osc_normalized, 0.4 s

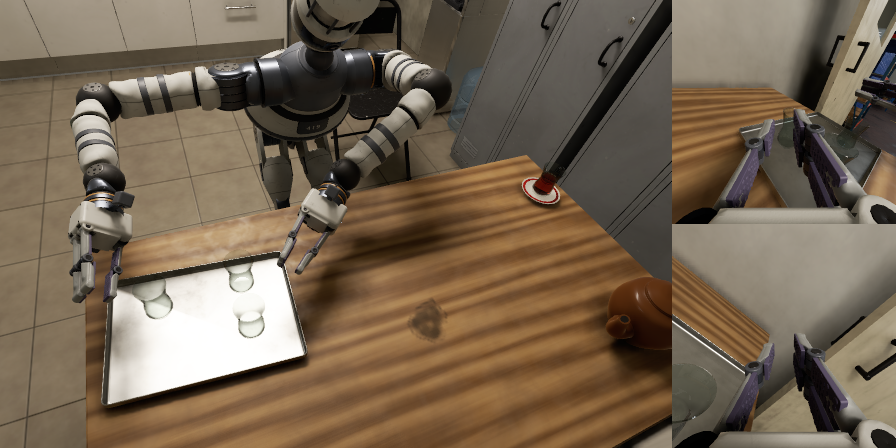R 562 -528 162, 100 -8 -3, -4 -73 68, 24. L 572 -218 113, 69 -72 -13, -68 -69 25, 24. Camera 974 -359 715, -58 31 -75, 37 92 10

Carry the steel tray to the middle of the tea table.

[0.039, -0.088, -0.164, 0.513, 0.232, -0.093, 0.59, 0.066, 0.108, -0.068, 0.244, 0.205, 0.320, 0.60]
